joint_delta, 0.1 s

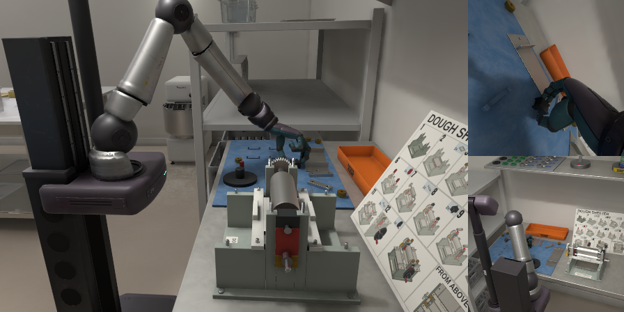R joints -40 34 -4 105 -84 30 91, 547 235 30, 20 -31 -93, 96 24 12, 35, tips 15 22 124, 24 71 125, 6 72 125, -10 40 66, -21 39 60. Torso joints 575. Base. Camera 450 -843 439, -9 94 -34, 100 8 -2

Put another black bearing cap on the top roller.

R500500500500500500500495t500505500i500495500m500494500r500500500l500500500 B500500500
